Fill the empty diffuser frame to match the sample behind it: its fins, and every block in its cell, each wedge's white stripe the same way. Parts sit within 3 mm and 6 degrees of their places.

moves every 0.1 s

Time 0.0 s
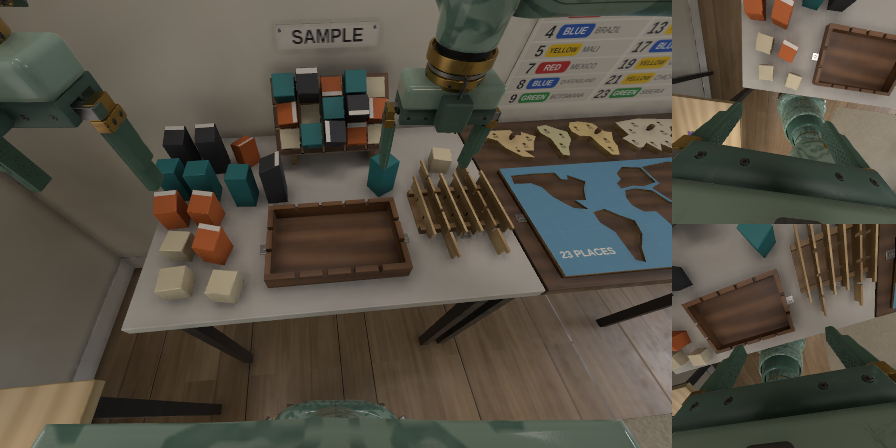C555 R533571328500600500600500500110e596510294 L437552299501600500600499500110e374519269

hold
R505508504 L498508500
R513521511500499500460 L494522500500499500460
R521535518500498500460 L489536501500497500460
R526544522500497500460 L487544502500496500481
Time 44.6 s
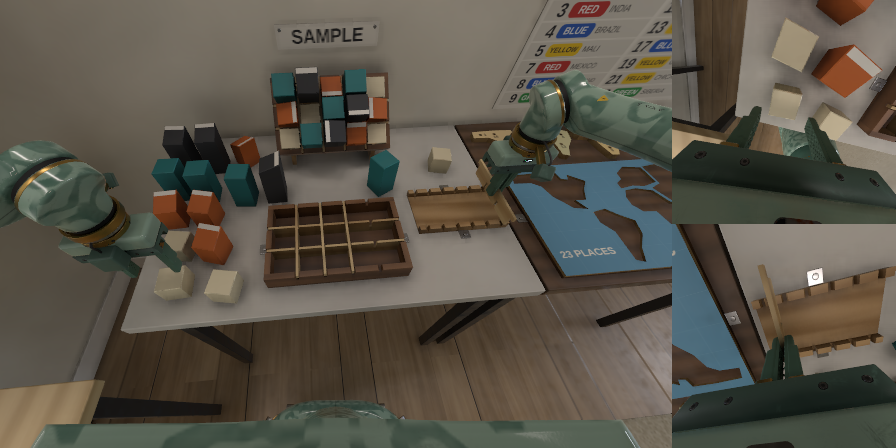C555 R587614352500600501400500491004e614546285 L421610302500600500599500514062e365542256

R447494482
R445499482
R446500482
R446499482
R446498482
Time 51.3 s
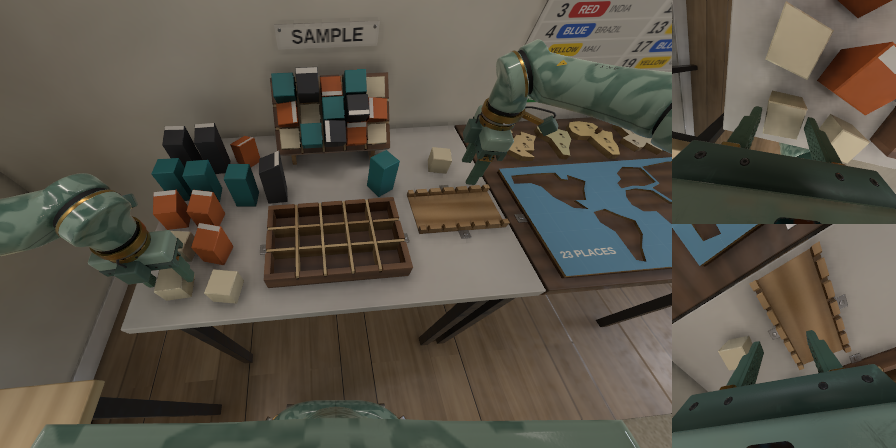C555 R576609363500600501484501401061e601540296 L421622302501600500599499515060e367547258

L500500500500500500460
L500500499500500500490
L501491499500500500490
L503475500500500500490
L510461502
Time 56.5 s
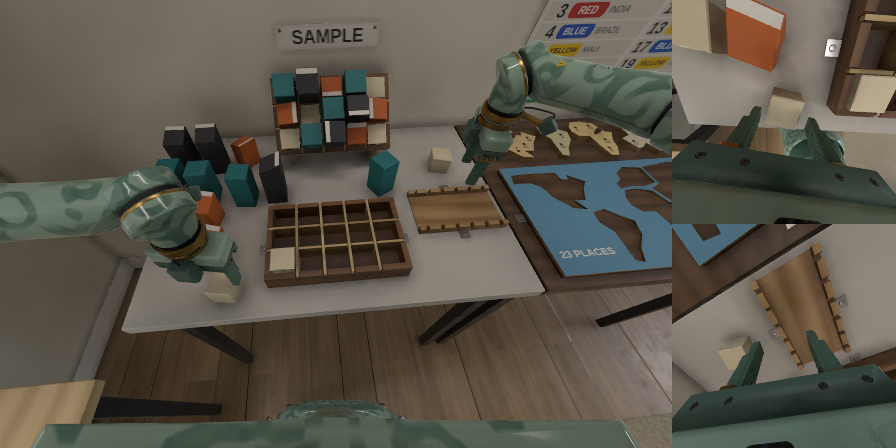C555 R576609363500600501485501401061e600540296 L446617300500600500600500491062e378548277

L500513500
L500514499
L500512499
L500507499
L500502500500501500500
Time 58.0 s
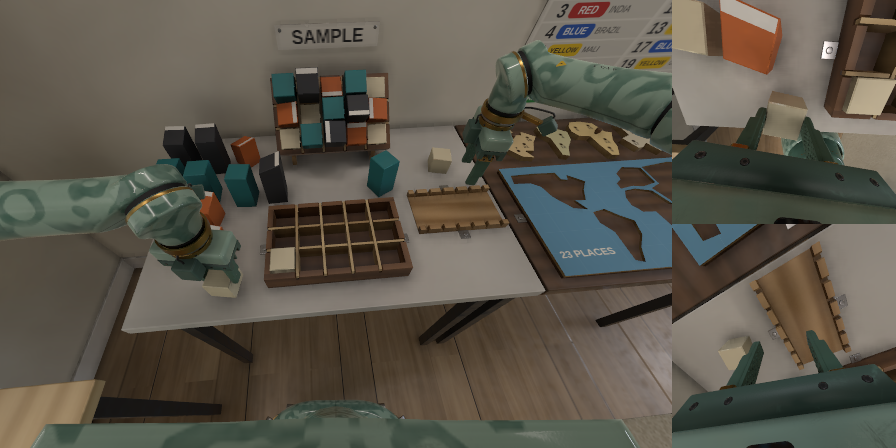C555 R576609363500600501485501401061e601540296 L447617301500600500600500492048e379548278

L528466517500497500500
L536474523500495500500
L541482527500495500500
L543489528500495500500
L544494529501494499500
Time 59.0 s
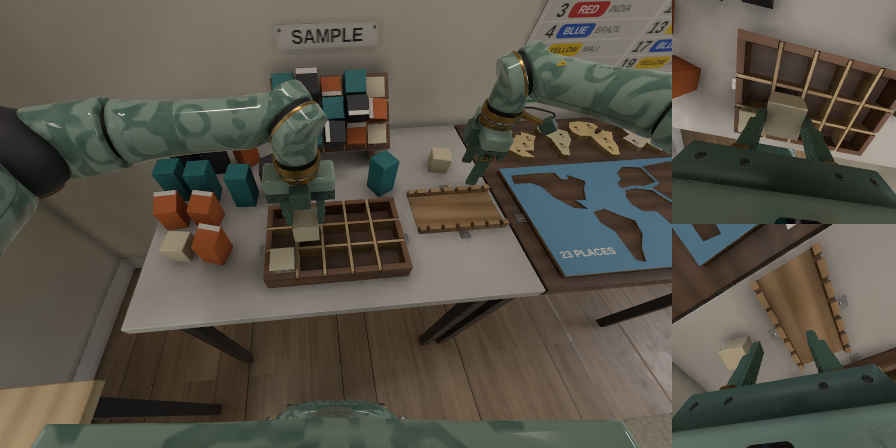C555 R576609363500600501484501401061e600540296 L486607326500600499600500509048e416546303

L503508502
hold
hold
hold
L499505500
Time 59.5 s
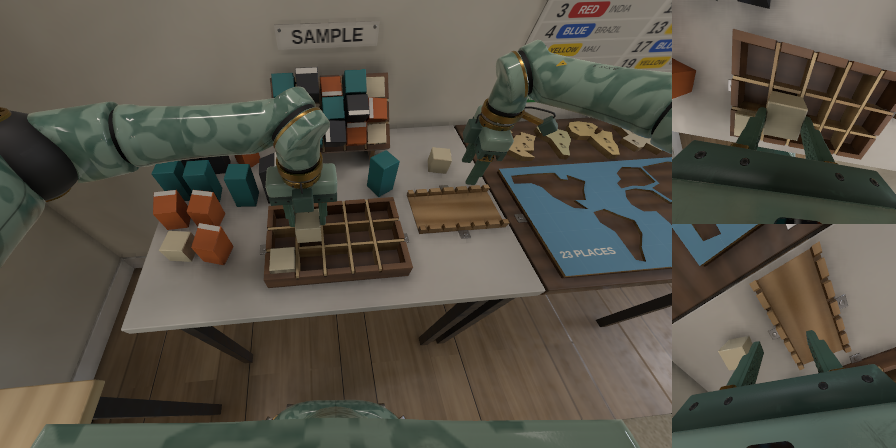C555 R576609363500600501484501401061e600540296 L487609326500600499600500509048e417547303

L499511500
L499513499
L499514499
L499517500
L500520500
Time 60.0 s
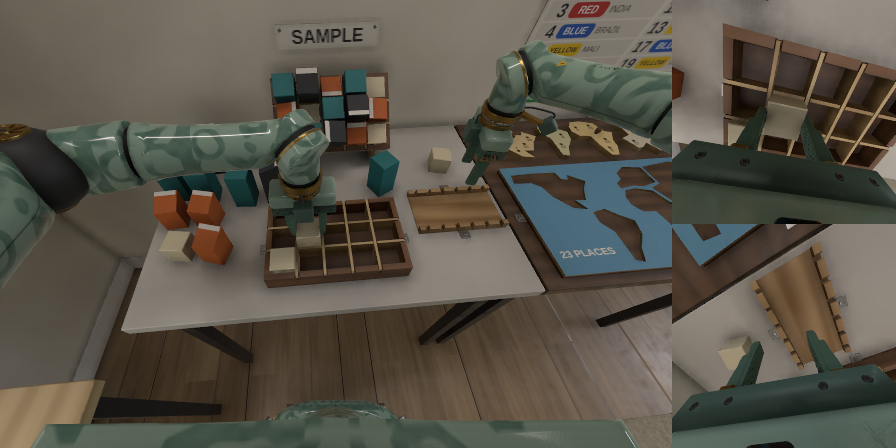C555 R576609363500600501485501401061e601540296 L486617326500600499600500509048e418552303

L500516499
L500510499501500499500
L500505499
hold
hold
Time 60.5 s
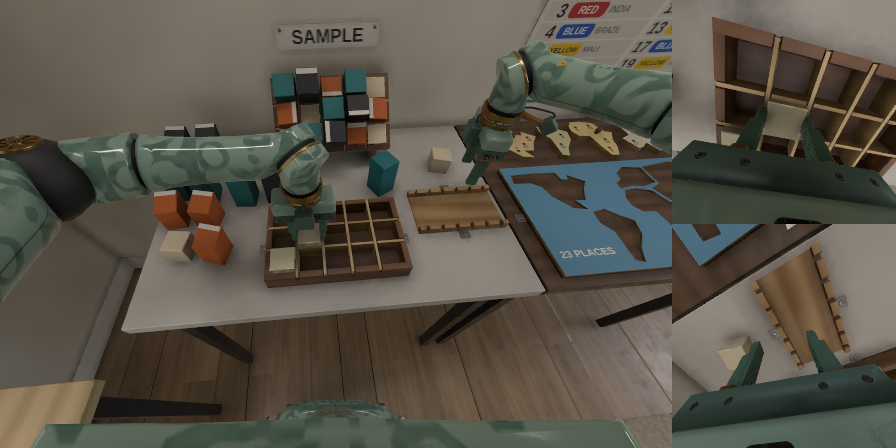C555 R576609363500600501484501401061e600540296 L486621326501600500600499509048e418554302

L500501500500500500514
hold
hold
hold
L499498500
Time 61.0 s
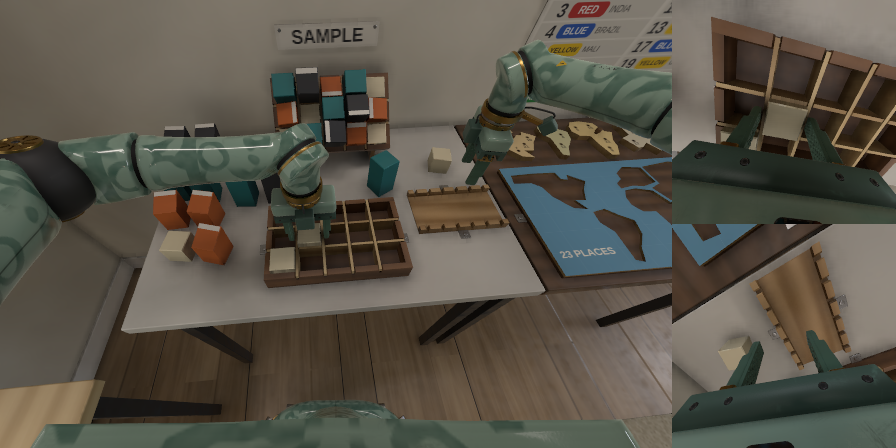C555 R576609363500600501485501401061e600540296 L486621326501600500600499509062e418555302

L497486500500498500500
L493472502500495500500
L482463505500488500500e483483498
L470463508500481500500
L458471511500474500500
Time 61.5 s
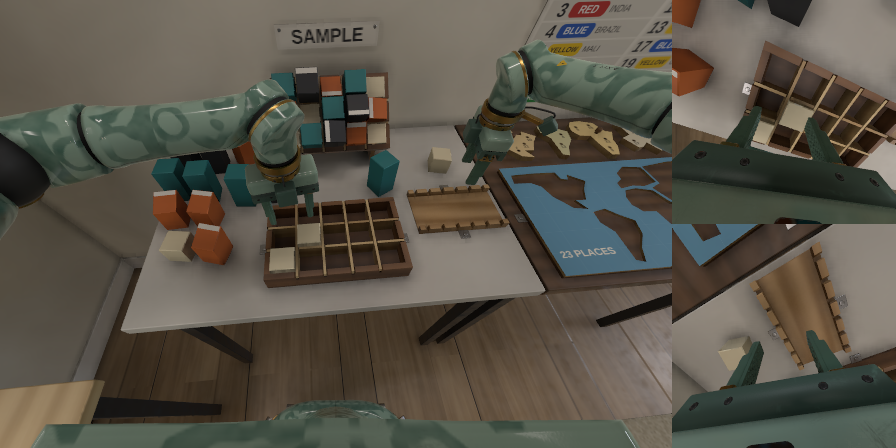C555 R576609363500600501485501401061e600540296 L479607329501600500597499525062e410548301

L452481513499470500500
L449490514499468500500
L448495515500467500500
L448498514500467501500
L448500514500467501500
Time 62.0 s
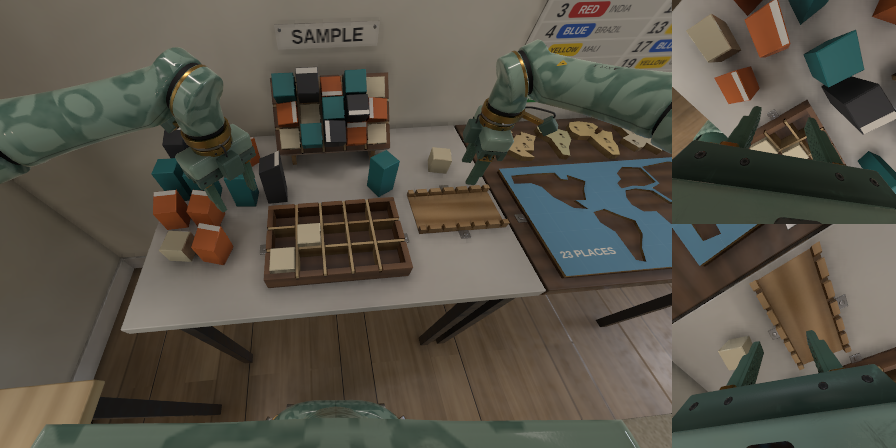C555 R576609363500600501484501401061e601540296 L452602337501600500566499575062e393545292

L448501515500467500500e479505482
L449501514500468500500e482504484
L456500512500472501500e486502487
L466500509501479501500
L482502505501488500500
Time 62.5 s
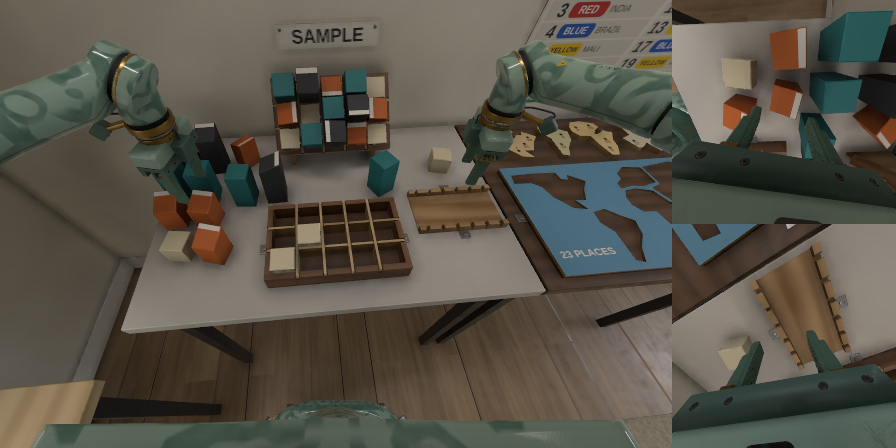C555 R576609363500600501485501401061e601540296 L426602344501600500516499599062e385547284

L494503501
L500502500500500501500
hold
hold
hold
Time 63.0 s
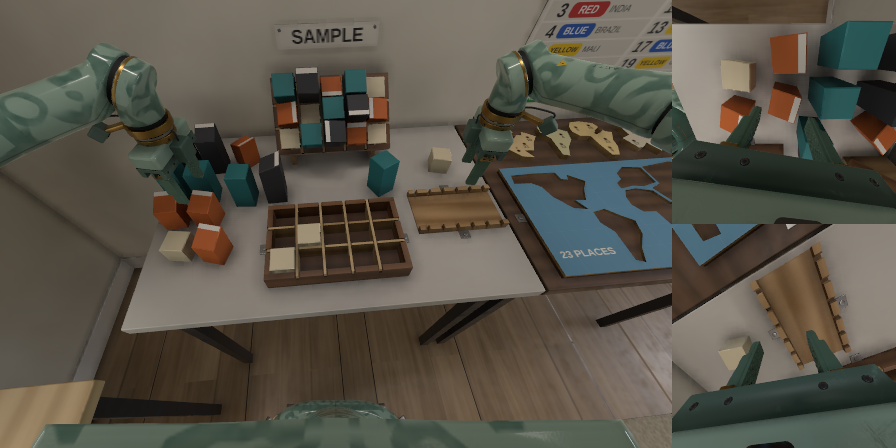C555 R576609363500600501484501401061e601540296 L426603345501600500514500599062e384547284

L500512499
L500525499
L500530499
L500528499
L500521499
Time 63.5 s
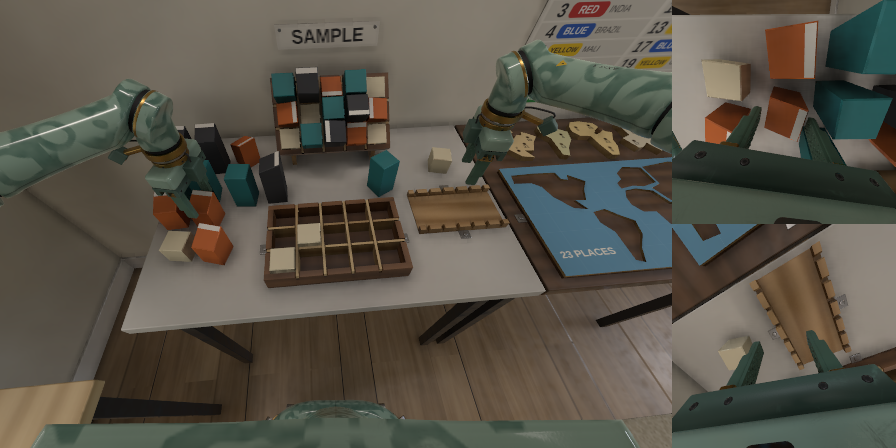C555 R576609363500600501485501401061e601540296 L426616344501600500514500599062e386553284

L500514500
L500507500
hold
hold
hold
L500500499500500500460
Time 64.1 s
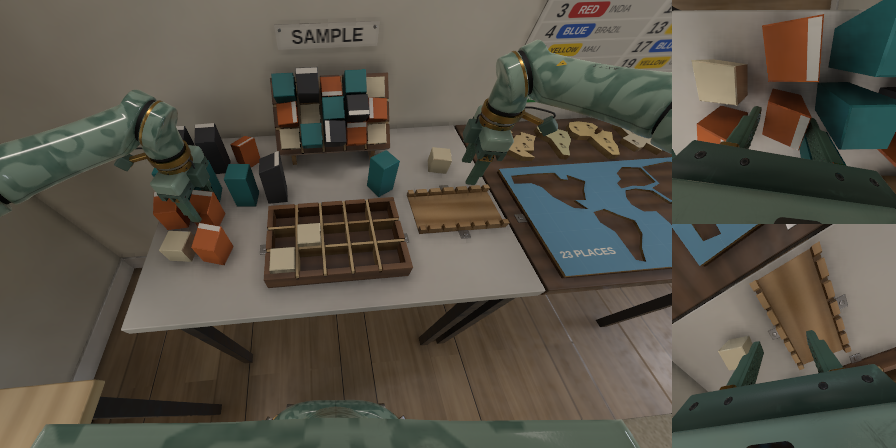C555 R576609363500600501484501401061e601540296 L426619345501600500514500599062e386555284

L500500499500500500460
L500499499500500500460
L500499500500500500490
L503492499500502500490
L508479496500506500490
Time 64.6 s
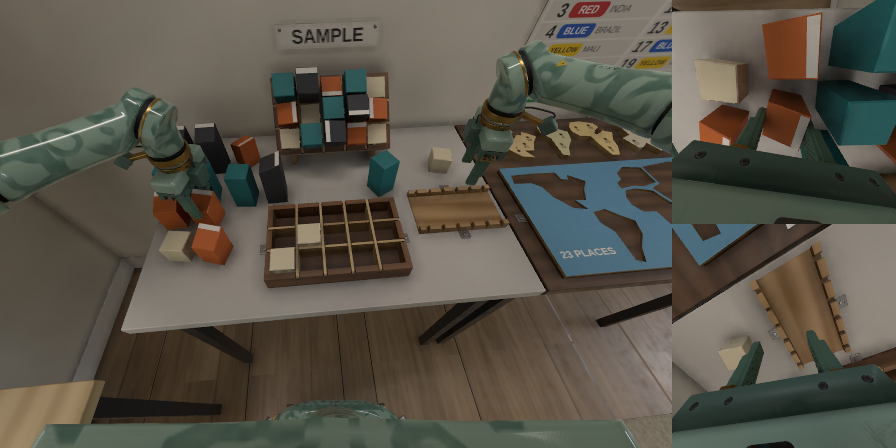C555 R576609363500600501485501401061e601540296 L427618344501600500516500599048e386554284

L518472492500515500500
L532473487500526500500
L542479483500534500500
L545486481499536500500
L545492481499537500500
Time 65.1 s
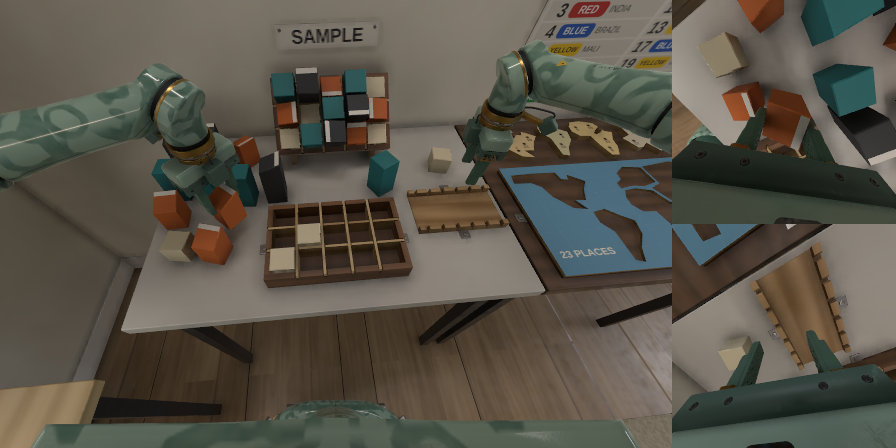C555 R576609363500600501484501401061e600540296 L443606337501600500560499580048e389547288

L545494482499537500500
L545494482499537500500
L546494481500537499500e524498516
L541496483500533499500
L533499486500527500500
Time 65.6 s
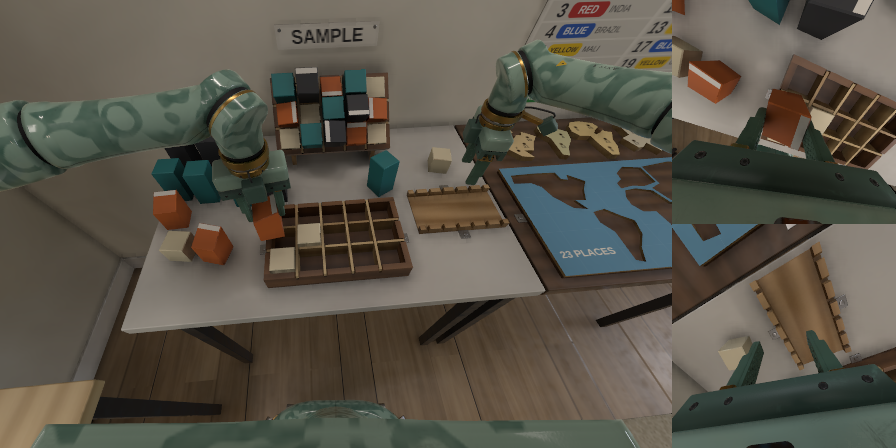C555 R576609363500600501484501401061e600540296 L469604327501600500598499520048e401545297

L522501491500518500500
L510503495
L501503499
hold
L500500499500500500500
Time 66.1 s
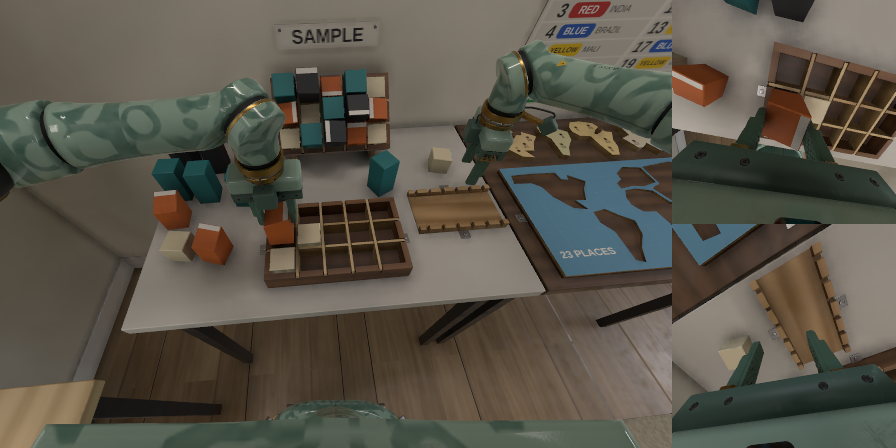C555 R576609363500600501485501401061e601540296 L473605325501600500600499509048e405545299

L500499499
hold
L500502500
L500506499
L500510499
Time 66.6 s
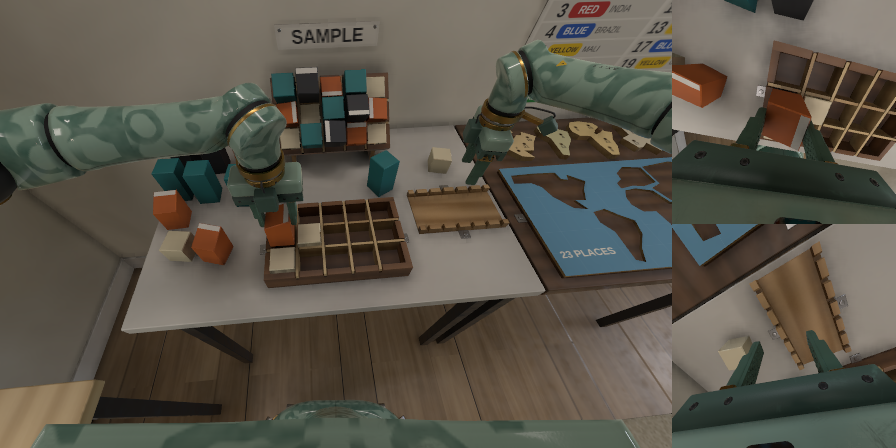C555 R576609363500600501484501401061e600540296 L473607325501600500600499509048e405546299

L500512499
L501515500
L500519500
L500518499
L500513499
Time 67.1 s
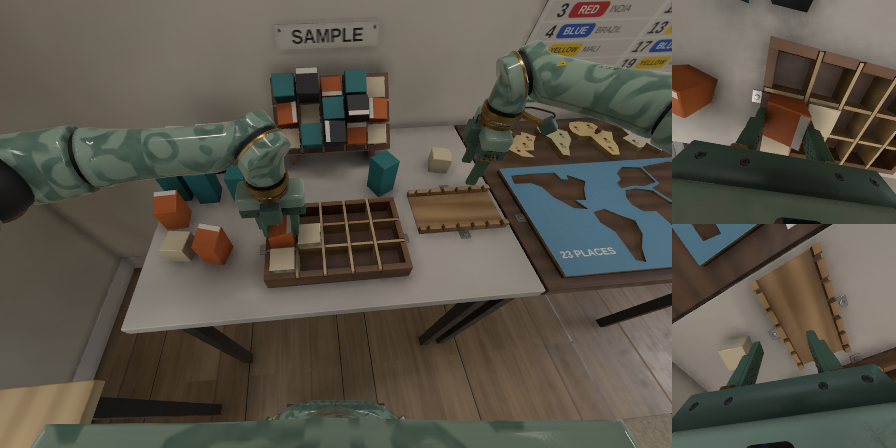C555 R576609363500600501485501401061e601540296 L473616325501600500600499509048e406551298

L500508499
hold
hold
hold
hold
L500500500500500500514
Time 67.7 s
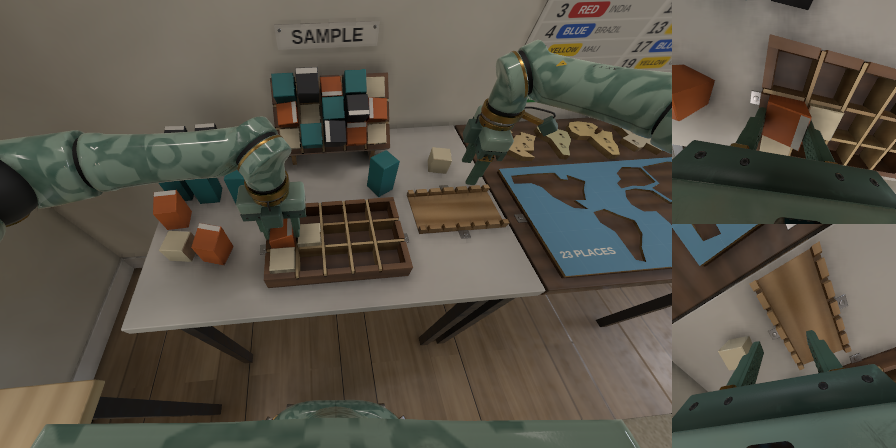C555 R576609363500600501484501401061e601540296 L473618325501600500600499509048e406552298

hold
hold
hold
L500490499
L500474499
L494459503500496500500e493480500
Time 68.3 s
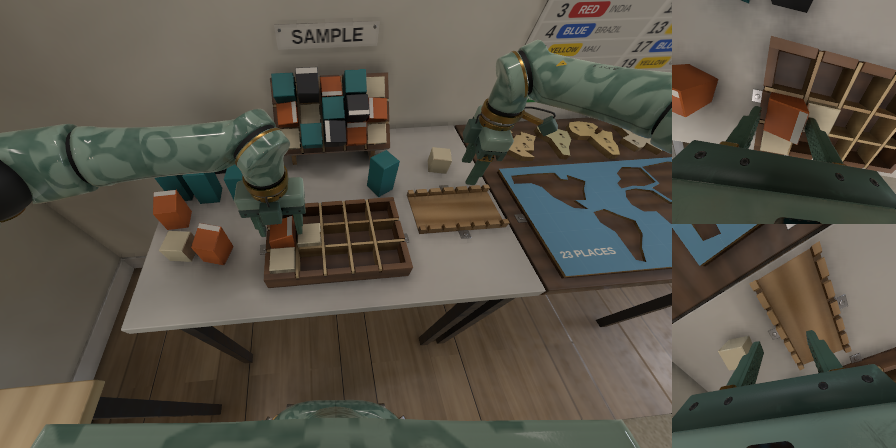C555 R576609363500600501485501401061e601540296 L473613325501600500600499509062e405549298

L485451508500490500500
L472456515500482500500
L458470523500474500500
L449485528499468500500
L446494531499465500500
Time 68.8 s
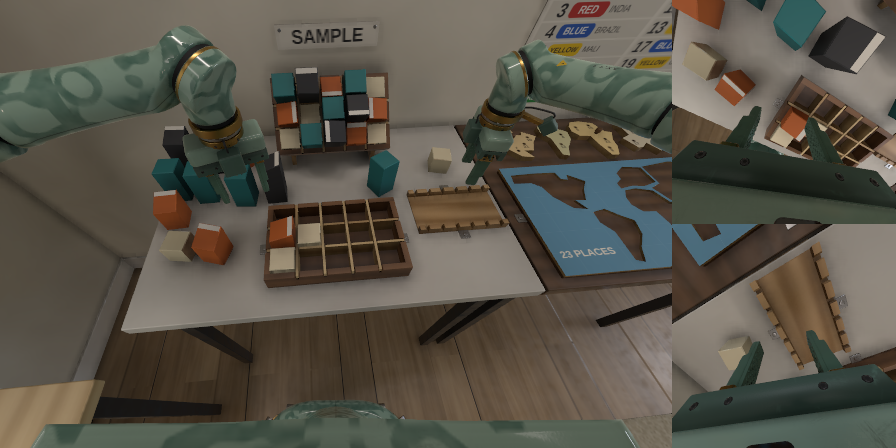C555 R576609363500600501484501401061e601540296 L456595335501600500589499545062e395540294

L446500531500465500500
L445504530501466501500
L445506530501465501500
L446507531500465501500
L446507531500466500500
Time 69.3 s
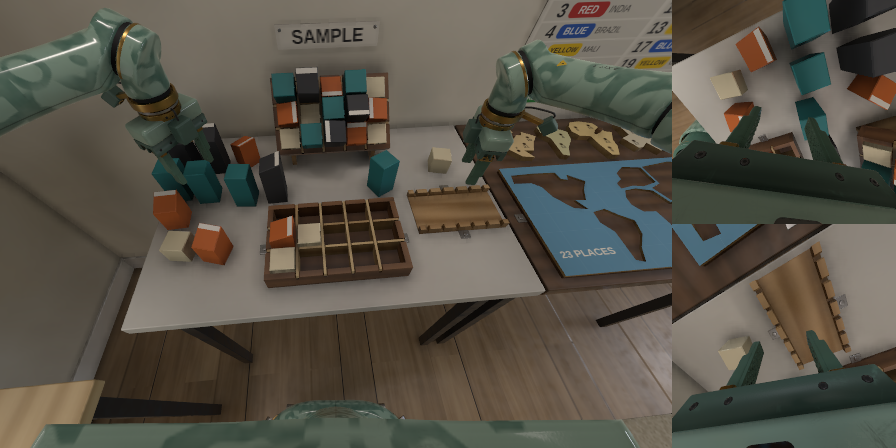C555 R576609363500600501485501401061e601540296 L427596352501600499543500590062e389541289

L446507531501466500500
L450506528501468501500
L459505523501474501500
L473505515501483501500
L488505507501492501500
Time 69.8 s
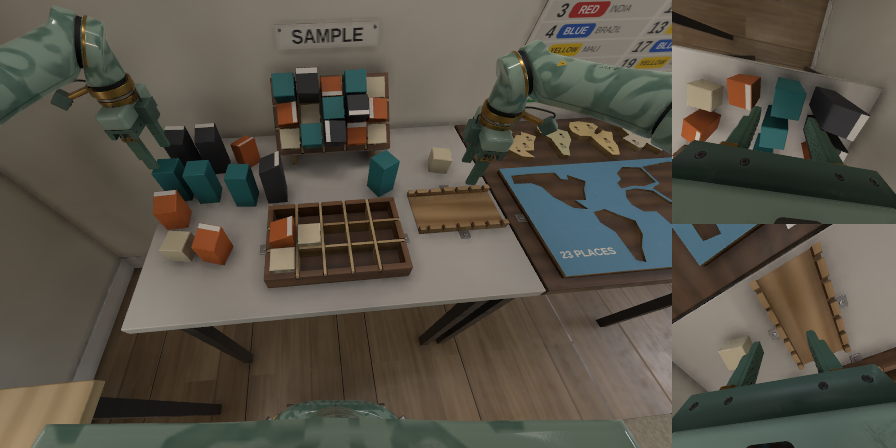C555 R576609363500600501484501401061e601540296 L404600365503600500494501600062e394542293

L497504502
L500501500
hold
hold
hold
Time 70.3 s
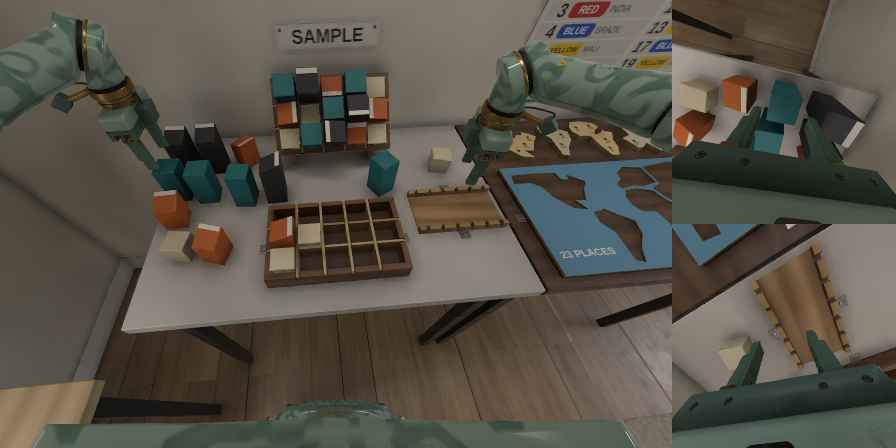C555 R576609363500600501484501401061e601540296 L403601366502600500492500600062e395543293

L500513499
L500526499
L500525500
L500515500
L500507499
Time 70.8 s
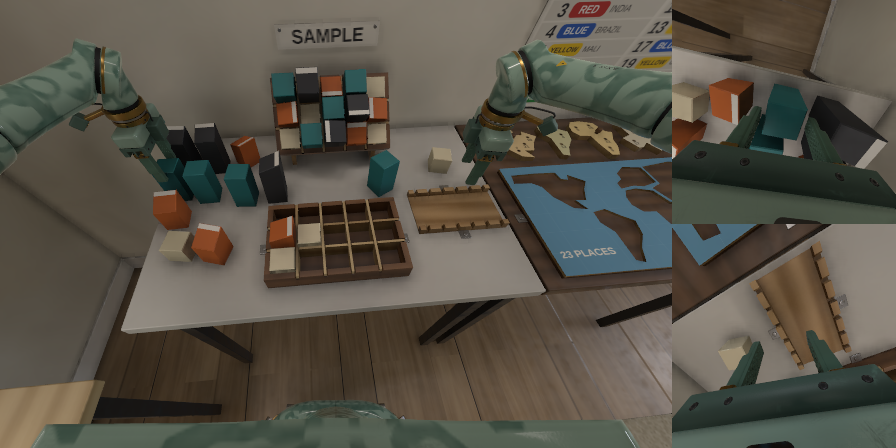C555 R576609363500600501485501401061e601540296 L403610366502600500492500600062e396547293

hold
hold
hold
L500499499500500500460
L500499499500500500460
L500499499500500500460
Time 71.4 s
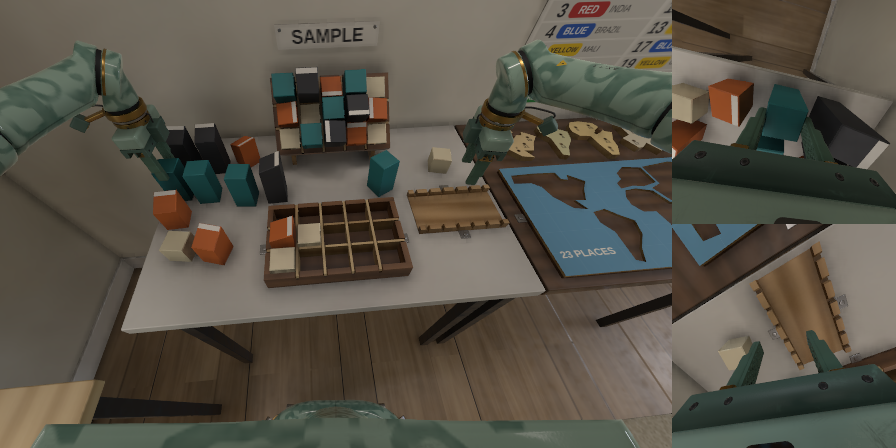C555 R576609363500600501484501401061e601540296 L403611366502600500492500600048e396548293

L500500500500500500490
L500491500500500500490e500499500
L500474500500500500490e497491499
L500457500
L501444499
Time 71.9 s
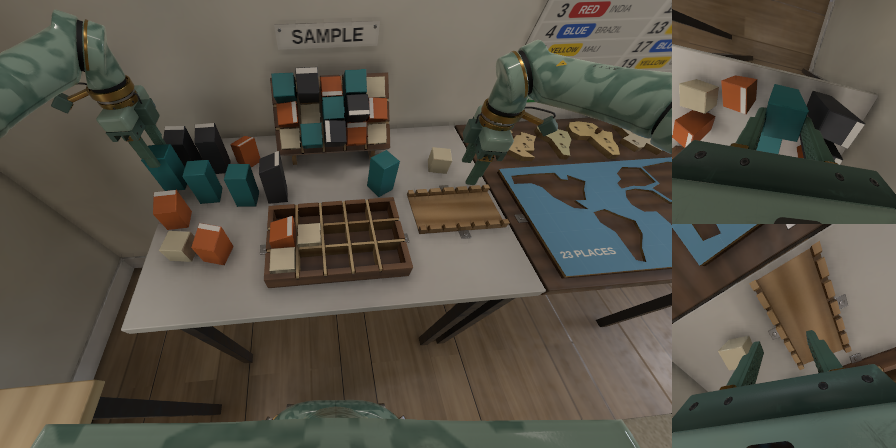C555 R576609363500600501484501401061e601540296 L403601366502600500492500600048e395544293

L507441496
L518444492
L532457487
L546474482
L554490479
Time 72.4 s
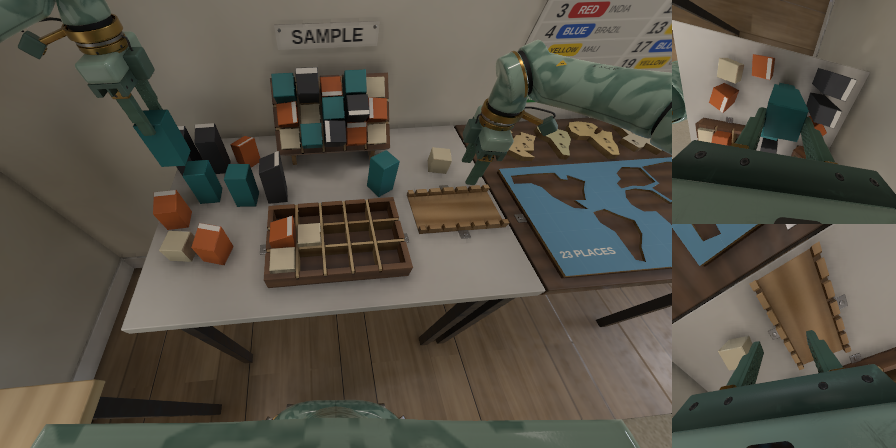C555 R576609363500600501484501401061e601540296 L419576360501600501492499600048e393531292

L558499477
L559505477
L559509477e512513509
L558511477e516515511
L557513477e519514512
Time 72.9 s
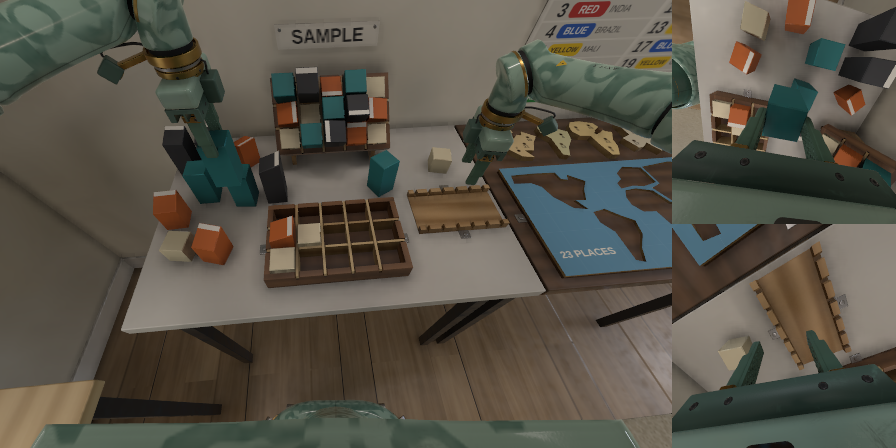C555 R576609363500600501485501401061e601540296 L449580348501600500492500600048e397536295

L556517478500500500500e523515513
L554523479e526519513
L544527483
L528530488
L514526493
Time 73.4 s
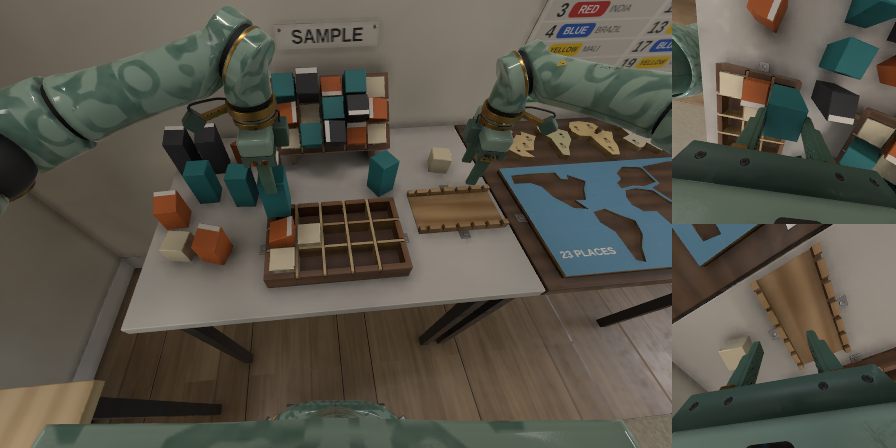C555 R576609363500600501485501401061e600540296 L471594339501600500492500600048e409545300

L504515497
L501505499
hold
hold
hold
L500504499
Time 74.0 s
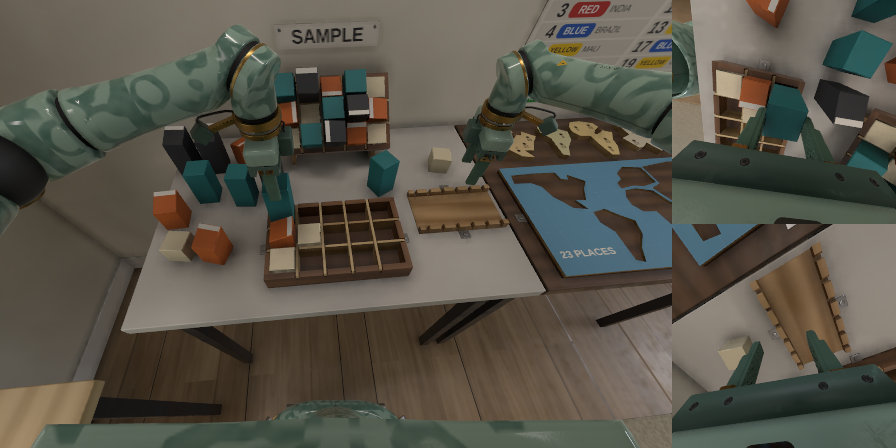C555 R576609363500600501485501401061e601540296 L472597339501600500492500600048e409548300

L500509499
L499512500
L499513500
L500516500
L500519499
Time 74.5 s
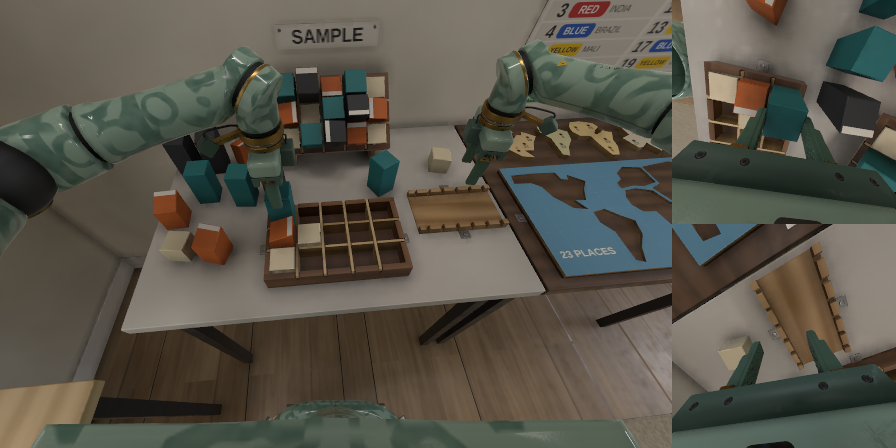C555 R576609363500600501485501401061e601540296 L472604339501600500492500600048e410552300

L500517500
L500511500
L500505499
hold
hold
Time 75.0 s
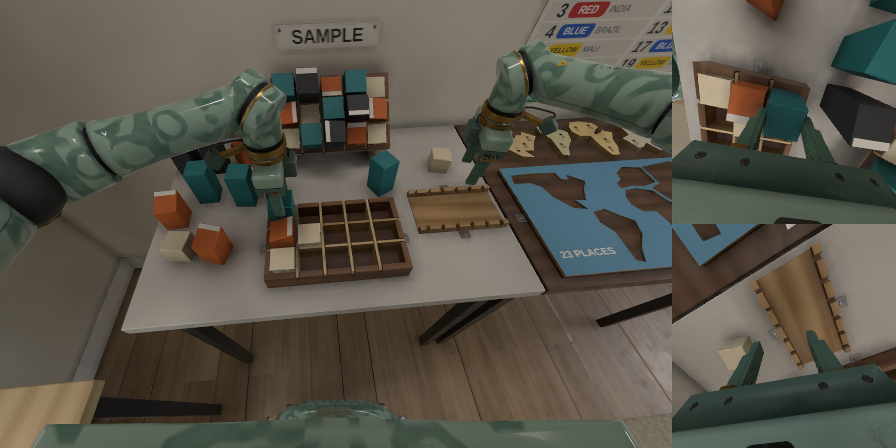C555 R576609363500600501484501401061e601540296 L472609339501600500492500600048e410555299

hold
L500500500500499500514
hold
L500500499500500500500
hold
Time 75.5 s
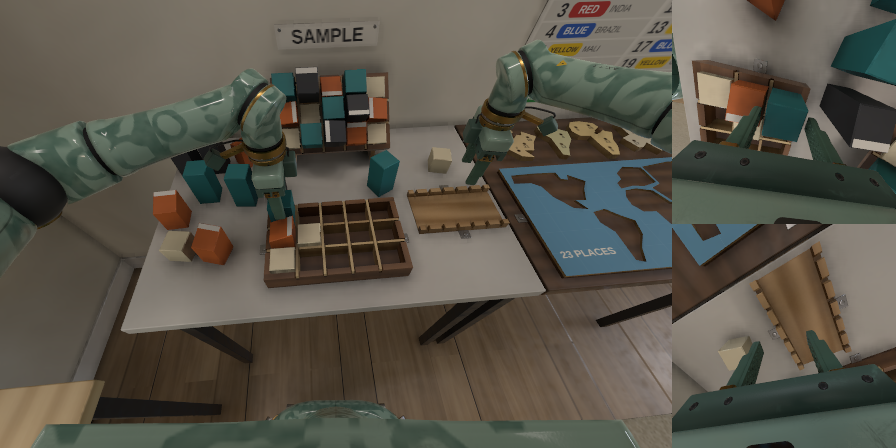C555 R576609363500600501485501401061e601540296 L472609339501600500491500600062e410555299

L499492499
L497478501
L486471505
L467477510500501500500e480487493
L452487514e474491489
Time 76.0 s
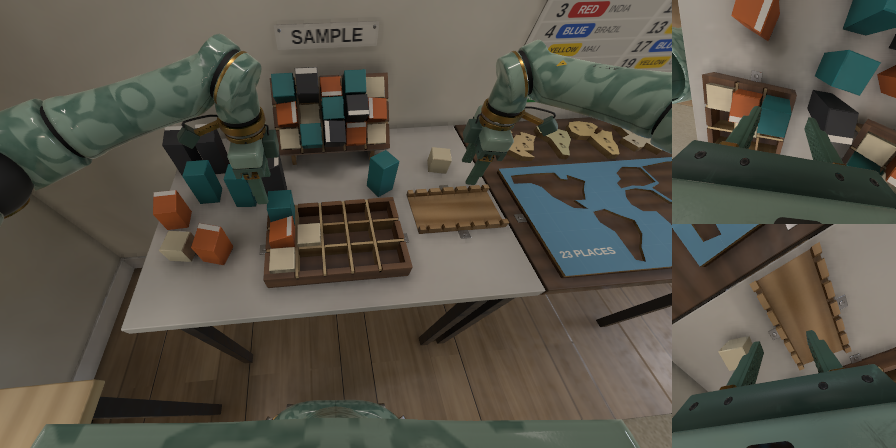C555 R576609363500600501484501401061e600540296 L462599342501600500492500600062e405549298

L447494516500501500500e474493487
L447497517500502500500
L447498517
L446498517500501501500
L447498517500501501500
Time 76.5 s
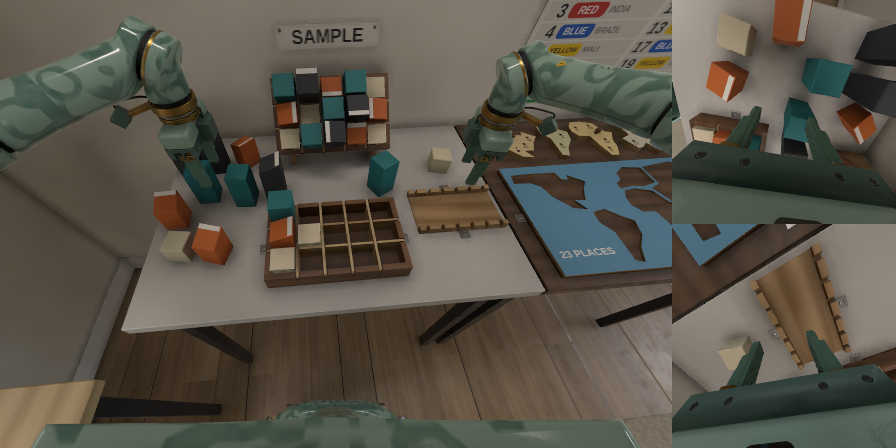C555 R576609363500600501485501401061e601540296 L433598352502600500495500600062e393546292

L447498517
L447498517500502500500
L452497515
L461498512
L474499508501501501500
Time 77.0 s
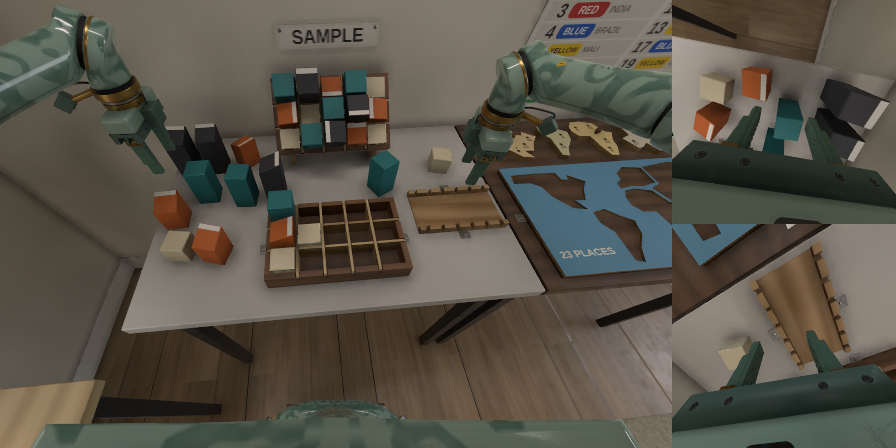C555 R576609363500600501485501401061e601540296 L410598360502600500497501600062e390542289

L488499504
hold
hold
hold
hold
hold
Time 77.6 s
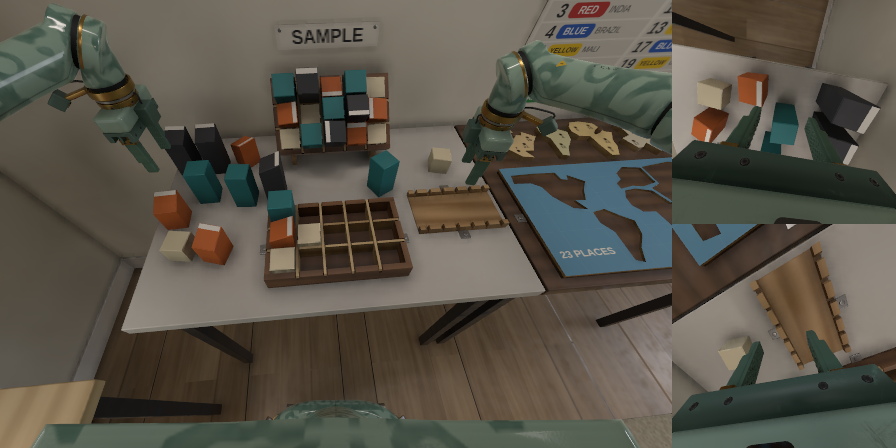C555 R576609363500600501484501401061e600540296 L407598361501600500498500600062e390542289

B502500500
B504501500
B507501500
B510502500
B513502500
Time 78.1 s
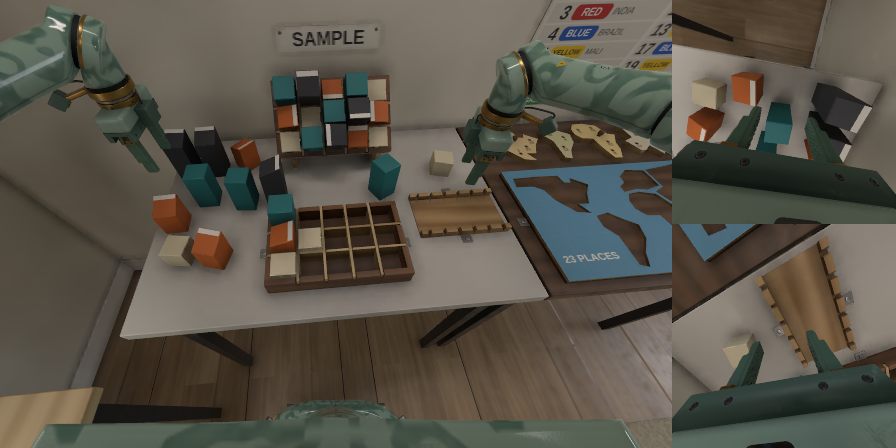C555 R576609363500600501485501401061e601540296 L407597361501600500498500600062e390542289

B516503500
B518503500
B519503500
B520503500
B520503500
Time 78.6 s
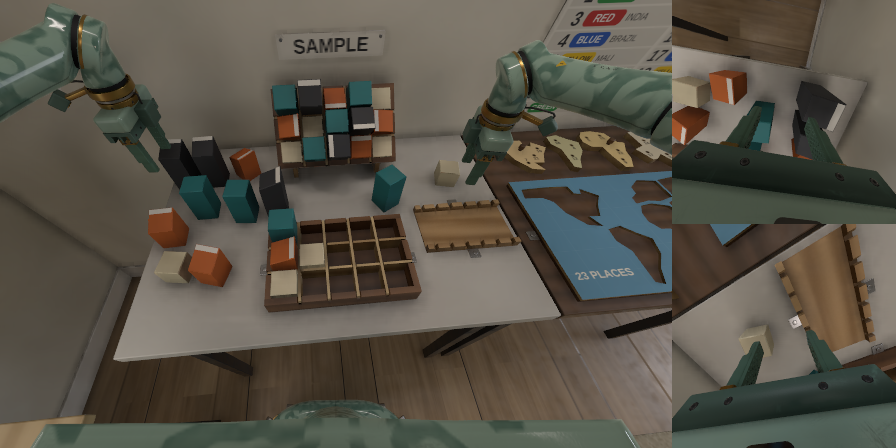C555 R576609363500600501484501401061e601540295 L407597361501600500498500600062e390542288

B520504500
B520504500
L500499499 B519503500
B517502500
B515502500
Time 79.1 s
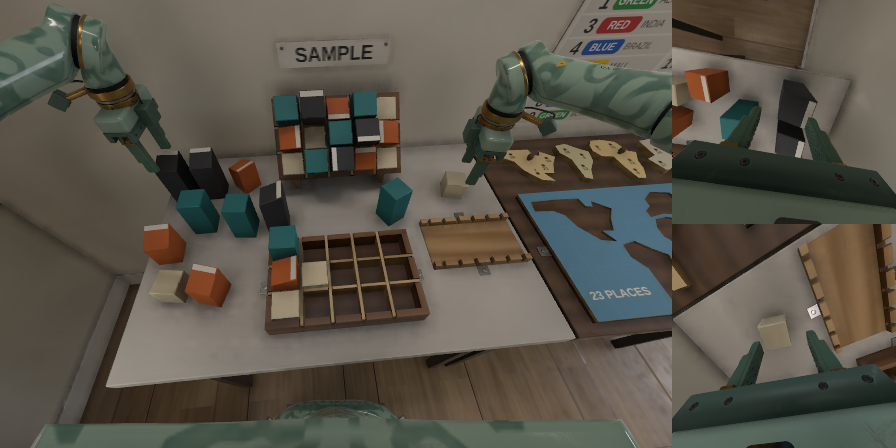C555 R576609363500600501484501401061e601540295 L407597361501600500498500600062e390542288

B513502500
B510502500
B507502500
B504501500
hold
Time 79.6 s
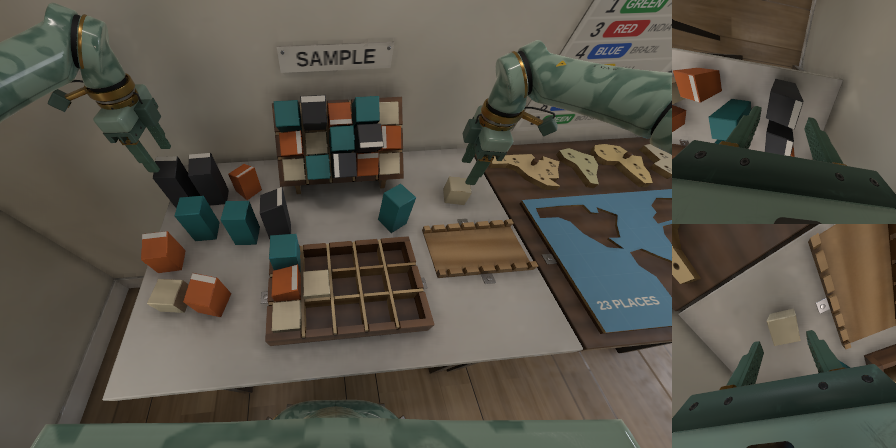C555 R576609363500600501484501401061e601540296 L407598361501600500498500600062e390542289

hold
L500515499
L499530498
L499529498
L500517499
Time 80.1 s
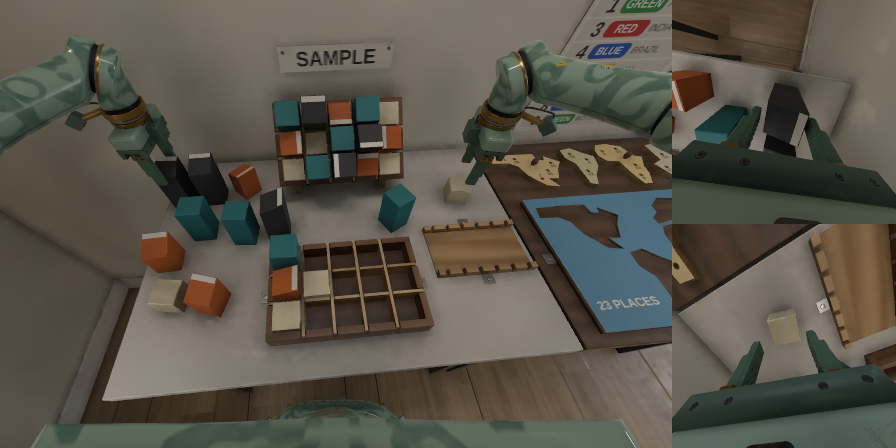C555 R576609363500600501485501401061e601540296 L407607360502600500497500600062e390546289

L500507499
hold
hold
hold
L500499500500500500460
L500499500500500500460
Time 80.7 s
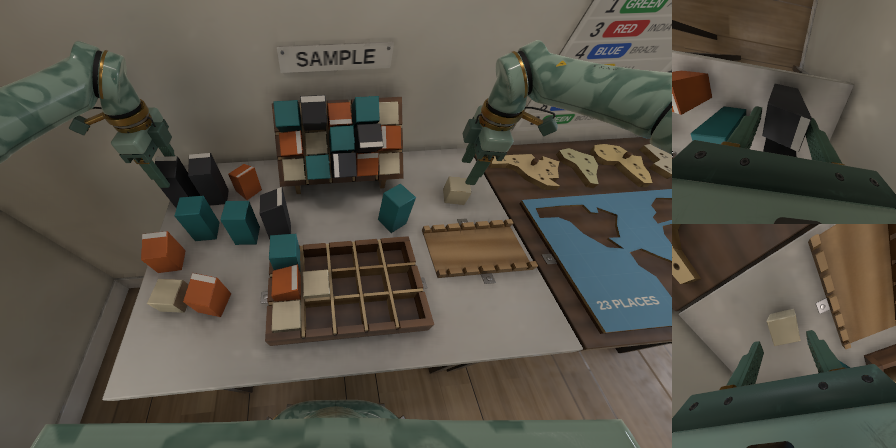C555 R576609363500600501484501401061e601540296 L407609360502600500497500600060e390548289

L501499499500500500460
L501499499500500500490
L500490500500500500490
L500474500500500500490
L500456499
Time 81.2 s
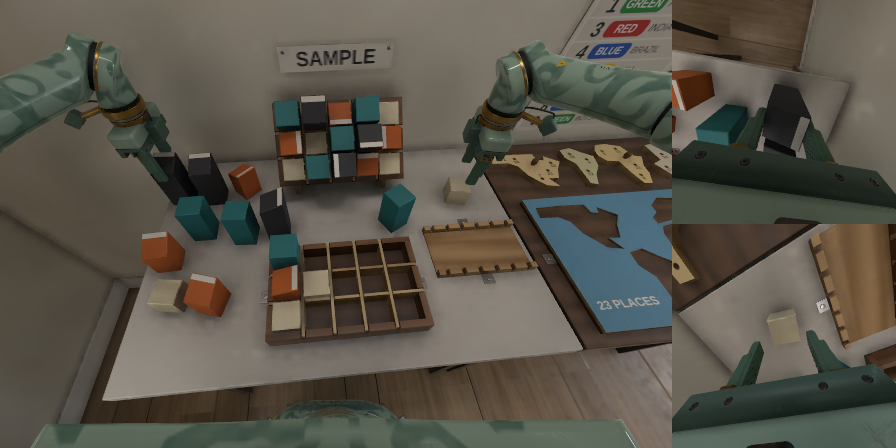C555 R576609363500600501485501401061e601540296 L407604360501600500497500600048e390545289

L500443499
L503438497
L509438495
L521448487500499500500
L538464478
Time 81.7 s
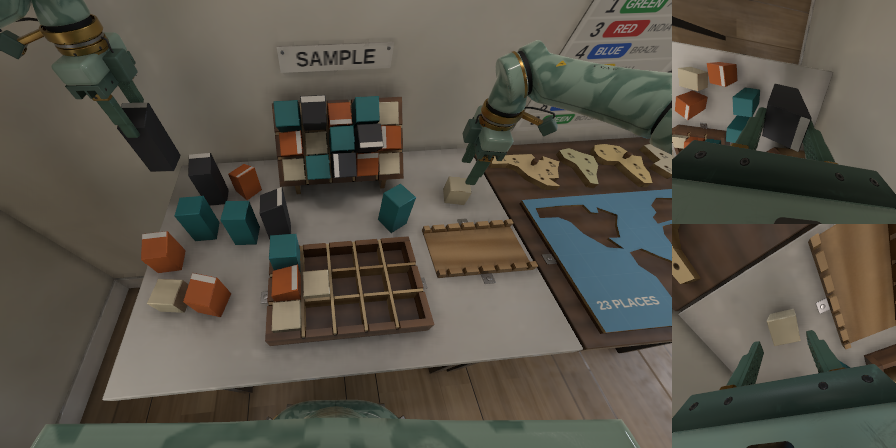C555 R576609363500600501484501401061e600540296 L412574358501600501497499600048e389529288

L549479471
L555488468499499500500e501502501
L556493468
L556496468499499499500
L556495467500499499500
